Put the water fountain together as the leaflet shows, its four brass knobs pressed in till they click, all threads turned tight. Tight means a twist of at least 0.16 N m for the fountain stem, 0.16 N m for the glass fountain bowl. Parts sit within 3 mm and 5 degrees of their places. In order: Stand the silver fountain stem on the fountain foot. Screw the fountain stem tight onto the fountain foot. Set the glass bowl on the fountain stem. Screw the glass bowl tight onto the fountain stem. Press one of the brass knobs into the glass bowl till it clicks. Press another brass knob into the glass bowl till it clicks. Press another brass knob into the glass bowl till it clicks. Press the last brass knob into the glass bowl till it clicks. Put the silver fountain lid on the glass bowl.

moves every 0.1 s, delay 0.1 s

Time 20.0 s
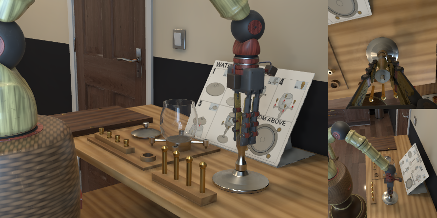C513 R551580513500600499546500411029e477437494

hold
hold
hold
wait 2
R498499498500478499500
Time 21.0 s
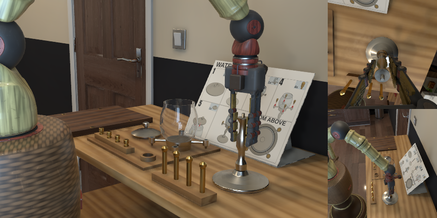C513 R551579513500600499587500450038e477437494

R498499498500446500500
R498498498500445500500
R499498498500445500500
R499498499500446499500
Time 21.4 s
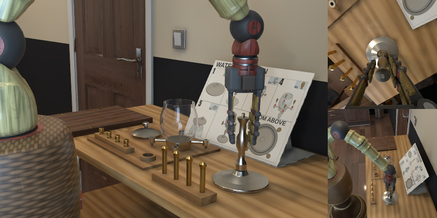C513 R551579513500600500597500526038e477437493

R499499499499446499500
R499499499499446500500
R500498499499445500500
R500498499500445500500
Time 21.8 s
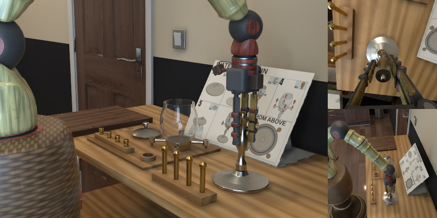C513 R551580513500600500559500581038e476437494

R499498499500446500500
R499499499500446500500
R499498499500446500500
R499498499500446500500
